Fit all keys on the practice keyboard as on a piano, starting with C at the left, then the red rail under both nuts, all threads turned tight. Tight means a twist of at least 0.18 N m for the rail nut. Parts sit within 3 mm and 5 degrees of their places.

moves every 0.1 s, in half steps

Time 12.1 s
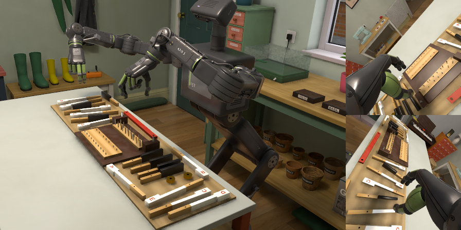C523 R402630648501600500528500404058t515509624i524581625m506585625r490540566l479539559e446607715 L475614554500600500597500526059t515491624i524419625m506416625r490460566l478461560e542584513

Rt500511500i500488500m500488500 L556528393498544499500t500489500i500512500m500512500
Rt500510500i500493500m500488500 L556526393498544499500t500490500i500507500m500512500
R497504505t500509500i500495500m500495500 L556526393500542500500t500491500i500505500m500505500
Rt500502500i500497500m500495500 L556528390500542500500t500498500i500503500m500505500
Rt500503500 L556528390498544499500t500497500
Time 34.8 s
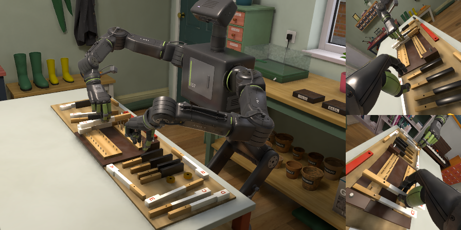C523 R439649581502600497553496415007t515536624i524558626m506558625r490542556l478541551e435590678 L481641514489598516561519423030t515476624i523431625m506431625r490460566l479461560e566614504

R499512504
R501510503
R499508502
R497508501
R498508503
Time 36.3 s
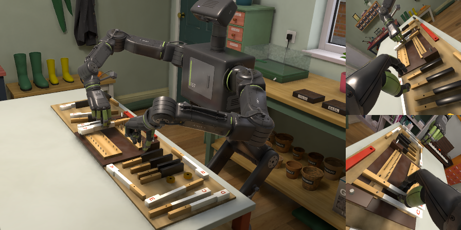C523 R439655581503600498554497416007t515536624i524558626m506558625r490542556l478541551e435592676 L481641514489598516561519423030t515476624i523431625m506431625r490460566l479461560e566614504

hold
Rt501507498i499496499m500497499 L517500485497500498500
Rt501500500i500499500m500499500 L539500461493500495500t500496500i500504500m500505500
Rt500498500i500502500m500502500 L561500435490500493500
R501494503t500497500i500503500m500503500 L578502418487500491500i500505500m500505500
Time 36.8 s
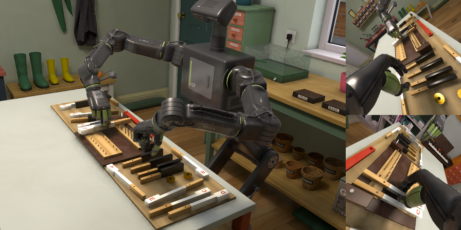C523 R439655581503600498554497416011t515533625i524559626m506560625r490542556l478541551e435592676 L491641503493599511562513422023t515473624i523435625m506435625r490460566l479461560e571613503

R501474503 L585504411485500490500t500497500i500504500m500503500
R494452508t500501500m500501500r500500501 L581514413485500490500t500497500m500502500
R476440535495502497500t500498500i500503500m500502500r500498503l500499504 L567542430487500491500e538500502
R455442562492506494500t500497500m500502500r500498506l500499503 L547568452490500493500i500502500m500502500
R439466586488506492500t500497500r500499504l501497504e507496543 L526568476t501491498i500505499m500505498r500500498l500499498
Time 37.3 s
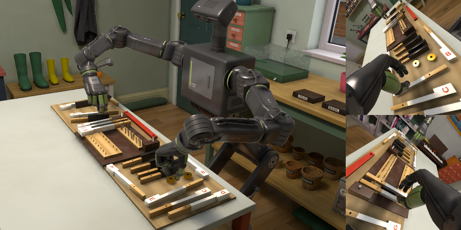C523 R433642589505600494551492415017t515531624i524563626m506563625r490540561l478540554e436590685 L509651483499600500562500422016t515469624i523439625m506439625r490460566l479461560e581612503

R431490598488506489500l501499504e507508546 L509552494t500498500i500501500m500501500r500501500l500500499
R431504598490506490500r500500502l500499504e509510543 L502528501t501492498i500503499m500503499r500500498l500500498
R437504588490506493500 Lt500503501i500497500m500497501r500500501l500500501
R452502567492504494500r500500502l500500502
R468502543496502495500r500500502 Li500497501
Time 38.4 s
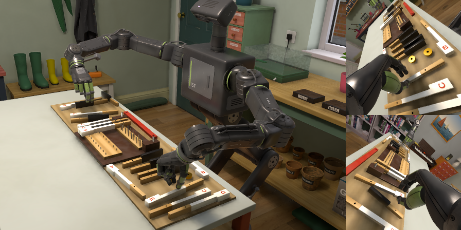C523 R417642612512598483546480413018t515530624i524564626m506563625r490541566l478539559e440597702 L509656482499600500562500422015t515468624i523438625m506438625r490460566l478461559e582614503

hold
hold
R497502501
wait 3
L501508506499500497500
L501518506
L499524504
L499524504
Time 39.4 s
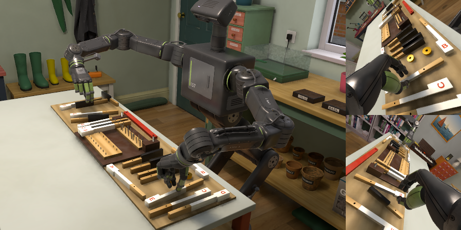C523 R416642612512598483546480413018t515530624i524564626m506563625r490541566l478539559e440597702 L509659482501600500562499422015t515468624i523438625m506438625r490460566l478461559e581615504

L501520506
R499502502 L501516506
hold
hold
L499500504t500496500i500505500m500505500
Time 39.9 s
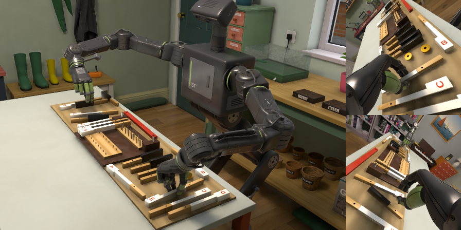C523 R417642612512598483546480413018t515530624i524564626m506563625r490541566l478539559e440597702 L509663482501600500562499422015t515468624i523438625m506438625r490460566l478461559e582616504

hold
Lt500496500i500506500m500505500
Lt500499500i500501500m500501500
Lt500494498i500503499m500502499r500500499l501500499
Lt501488496i499505498m500504498r500500497l501500497
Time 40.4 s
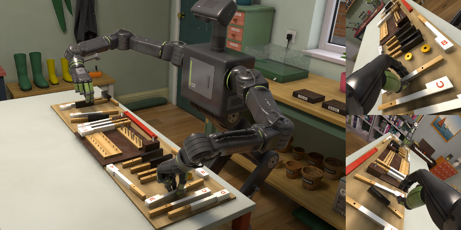C523 R417642612512598483546480413018t515530624i524564626m506563625r490541566l478539559e440597702 L509663482500600500562499422010t515467625i524442626m506442626r490460566l478461559e582616504

Lt501485495i499507497m500506497
Lt501487495r500500497l501500497
Lt501486496i498508498m499507497r500500497
Li498508498l500500498
Lr500500497l500500498
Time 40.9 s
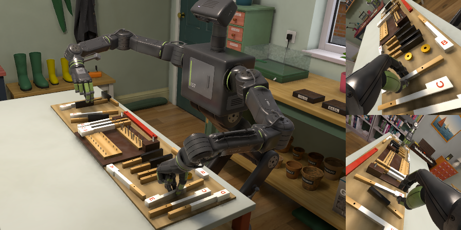C523 R417642612512598483546480413018t515530624i524564626m506563625r490541566l478539559e440597702 L509663482500600500562499422007t515465624i524443626m506442625r490460561l479461555e582616504

hold
Lt502486495m500507497r500499497l500499498
L499496504
L499474504
L497448508i499508497r499499498l500499499
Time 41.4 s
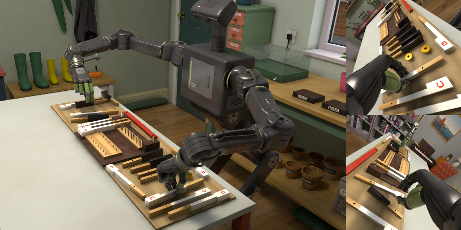C523 R417642612512598483546480413018t515530624i524564626m506563625r490541566l478539559e440597702 L509662482501600500562499422007t515465624i523443626m506442625r490459558l479460553e581616504

L486420524
L471408546500502500500
L449434574r500498499l500499499e482484498
L433470595e481496499
L424492603503502499500e471506500
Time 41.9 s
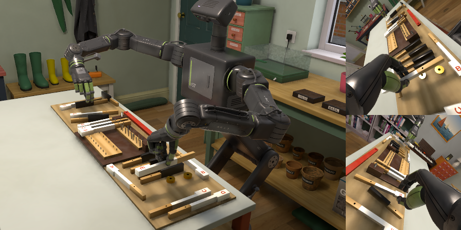C523 R417642612512598483546480413018t515530624i524564626m506563625r490541566l478539559e440597702 L499643496500600499562499421007t515465624i524443626m506442625r490457556l478458551e576611503

L425500606e470512501
L425502606502502501500e469512503
R499502502 L427502607e463510504
L425502606502504501500e457508507
L425502606e453506509
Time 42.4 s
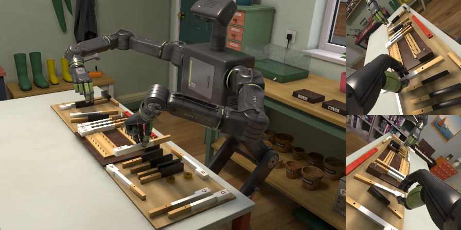C523 R417642612512598483546480413018t515530624i524564626m506563625r490541566l478539559e440597702 L479643524500600501560501420007t515465624i524443626m506442625r490457556l478458551e560612504

L425500606
L428500606501502503500
L426500605
L426502605502502501500
L426502605e446500529
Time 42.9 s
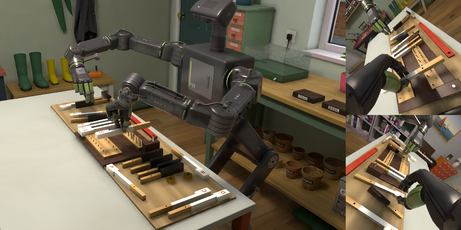C523 R417642612512598483546480413018t515530624i524564626m506563625r490541566l478539559e440597702 L461643550500600501558501419007t515465624i524443626m506442625r490457556l478458551e537612513

L426502605501502503500e446498533
L429502600501504503500e452500535
L440510588
L462522556
L484534523
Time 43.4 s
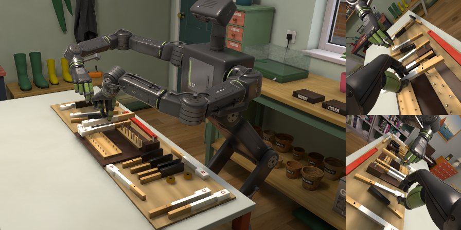C523 R416642612512598483546480413018t515530624i524564626m506563625r490541566l478539559e440597702 L444644575499600502556502417007t515465624i524443626m506442625r490457556l478458551e518611527

L497524505
hold
hold
hold
L499506502499498502500
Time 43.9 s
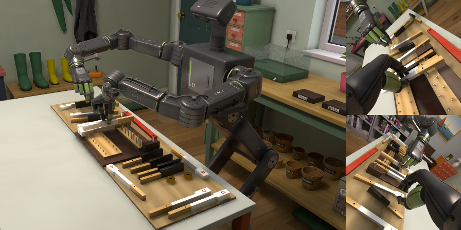C523 R417642612512598483546480413018t515530624i524564626m506563625r490541566l478539559e440597702 L443648576499600502556503417007t515465624i524443626m506442625r490457556l478458551e518613527

L498510499499496502500
L499510497
L500508500
L498508503
L498508503
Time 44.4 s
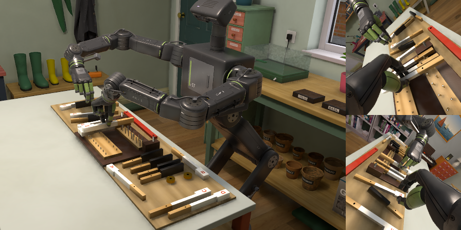C523 R417642612512598483546480413018t515530624i524564626m506563625r490541566l478539559e440597702 L443650575498600502558503419007t515465624i524443626m506442625r490457556l478458551e519614526

L498508503
L501508503
L501506503
hold
hold
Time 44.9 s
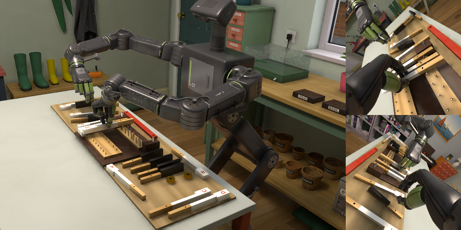C523 R417642612512598483546480413018t515530624i524564626m506563625r490541566l478539559e440597702 L443651575498600502558503418007t515465624i524443626m506442625r490457556l478458551e519615526

L498508503
L499514502501500498500
L499516502t503486495i498508497
L498516503501502498500
L498514503501502498500
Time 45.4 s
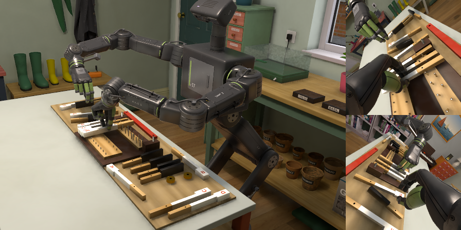C523 R417642612512598483546480413018t515530624i524564626m506563625r490541566l478539559e440597702 L443655576499600503557503418007t516465624i524443626m506442625r490457556l478458551e519616527

L498512503
hold
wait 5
L497502501
hold
hold
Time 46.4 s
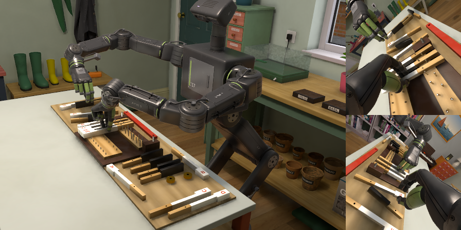C523 R417642612512598483546480413018t515530624i524564626m506563625r490541566l478539559e440597702 L443656576500600503557503418007t516465624i524443626m506442625r490457556l478458551e519617527

R494502523502498501500 Lt501489497i499506498m500505498
R489502548505498503500t500501500i500498500 Lt500496499i500502499m500502499
R481502577507496505500t500505499i500496499m500498499e511484520 L498500503t500501500i500499500m500499500
R478502599510494507500t500503500i500497499m501498500e515482527 L498494503t500503500i500497500m500497500
R476502610512492508500t500505499i500497499m500497499 L498472503m500497500
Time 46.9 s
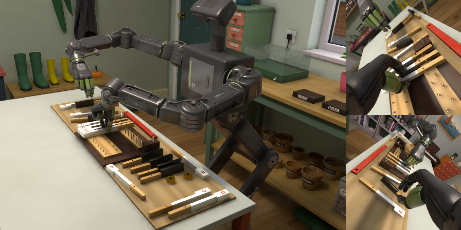C523 R413641630508599489550487414013t515533624i524560625m506562625r490541566l478539559e443596709 L442655575500600503557503418012t516467624i524441626m506440626r490457556l478458551e519617527

R476504610512492508500t500499500i500501500m500501500 L502448497t500500499i499500500m499500500
R475506607510494507500t500499500i500501500m500499500 L523434467503500502500t500502500i500495500m500497500r500501502l500500502e552472448
R476512602510494507500m500500501 L544436433505498503500i500496500r500502506l501502505
R481536584511494505500 L561460404507496505500r500501504l501503506
R486558563509494504500 L570488390508496503500r500503504l500501503
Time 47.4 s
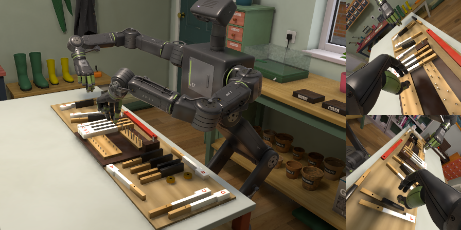C523 R407646655502600498555498417013t515533624i524561625m506561626r490541566l478539559e449599719 L453640559496600507559508419018t516469624i524436626m506437626r490459561l478460556e529611518

R491560535 L572502387508498503500t499501500r500502504l500500502
R493546514 L574502388507498505500l500500502e623518444
R495526507e498492496 L574502388507496505500e624512454
R498510503 L573502390507496505500r500499502e610512466
L569502395505498503500l501500501e598512477
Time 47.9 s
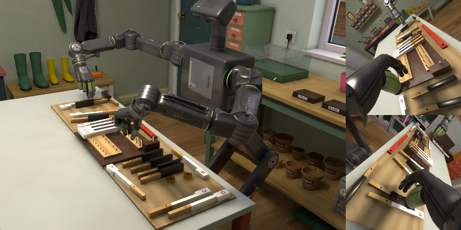C523 R407654659501600499556499417013t515533624i524561625m506561626r490541566l478539559e449601719 L472641528491599513560516422019t515470624i524436626m506436626r490460565l478460558e555615506

L562502406505498503500e581508485
L546502430504498501500e562506491
L529500454503498499500l500501501e542504495
L514502480e528506498
L504500498500500500500e523504499
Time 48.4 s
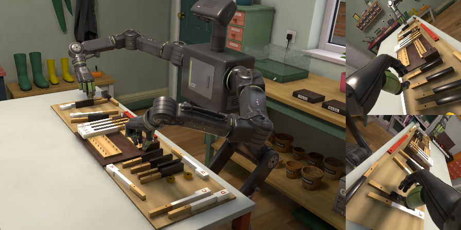C523 R407654659501600499556499417013t515533624i524561625m506561626r490541566l478539559e449601719 L481641514489598516561519423019t515470624i524436626m506436626r490460566l479461560e566616504

hold
hold
hold
R496512502
R494522501
R494528501
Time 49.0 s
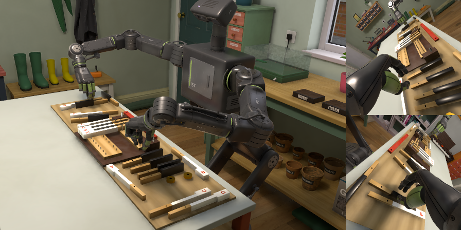C523 R407656658501600499556499417013t515533624i524561625m506561626r490541566l478539559e449601719 L481641514489598516561520423019t515470624i524436626m506436626r490460566l479461560e566616504

R496528502
R498524503
R498518503
hold
R496506502
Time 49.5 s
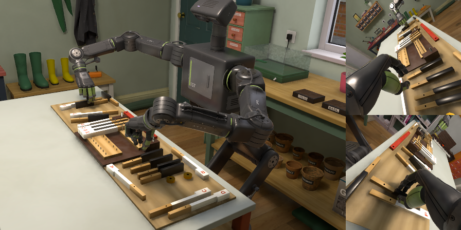C523 R407661659501600499556499417013t515533624i524561625m506561626r490541566l478539559e448602719 L481641514489598516561520423019t515470624i524436626m506436626r490460566l479461560e566615504

Rt500504501i500496501m500495500
hold
Rt500505500i500495500m500494500
Rt500503499i500498499m500498499
Rt501509497i499496498m500496497r500500499l501500499
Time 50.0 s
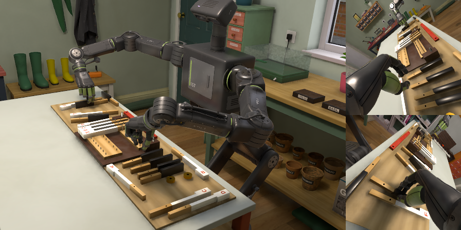C523 R406661658501600499556499417009t515534625i524558626m506558626r490541566l478539559e448602718 L481641514489598516561520423019t515470624i524436626m506436626r490460566l479461560e566615504

Rt501515495i499494498m500494497r500500497l501500497
Rt501517494i498492497m500493496
Rr500500497l501500497
Rm499492496r500500497l501500497
hold
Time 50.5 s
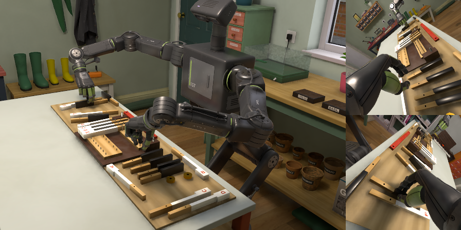C523 R406661659501600499556499417007t515536624i523558625m507558625r490540562l479539556e448602718 L481641514489598516561520423019t515470624i524436626m506436626r490460566l479461560e566615504

Rt502515495m499492497r500500497l500500498
hold
Rr500501497l500501498
R496500502
R498478503
R497452501r499501498l500501499
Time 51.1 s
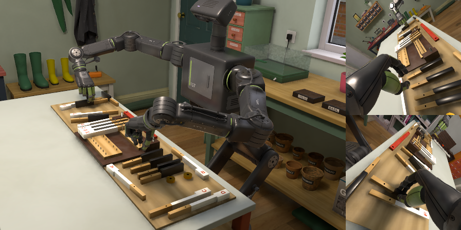C523 R406659659501600499556499417007t515536625i523558625m506558626r491541558l479540552e449602719 L481641514489598516561520423019t515470624i524436626m506436626r490460566l479461560e566616504

R505424486
R514410469
R530430438r500502499l500501499e492466483
R542464410498500499500e484466470
R548488397
